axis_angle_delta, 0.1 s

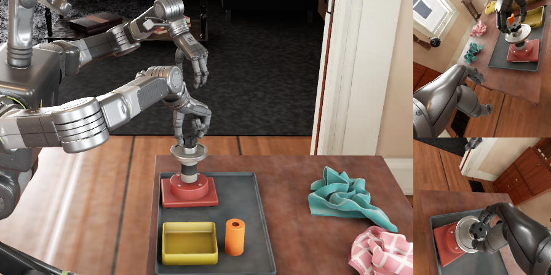R 499 -47 191, 0 0 -100, 65 76 0, 48, tips 16 15 125, 24 79 125, 6 79 126, -10 40 64, -22 39 57. L 479 233 239, -1 0 -100, -77 64 0, 56, tips 15 -11 124, 24 -82 126, 7 -82 125, -10 -40 66, -21 -39 59. Base. Camera 591 -1506 945, -3 89 -46, 100 4 2

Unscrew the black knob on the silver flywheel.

right position: 0.0 0.0 0.0; rotation: 0.00 0.00 -1.00 22.0; gripper: 4.9; thumb: 0.0 0.0 0.0; index: 0.0 0.0 0.0; middle: 0.1 0.0 0.0; ring: 0.0 0.0 0.2; little: 0.1 0.0 0.2
left position: 0.0 0.0 0.1; rotation: -0.61 -0.78 -0.11 0.1; gripper: 5.6; thumb: 0.0 0.0 0.0; index: 0.0 0.0 0.0; middle: 0.0 0.0 0.0; ring: 0.0 0.0 0.0; little: 0.0 0.0 0.0
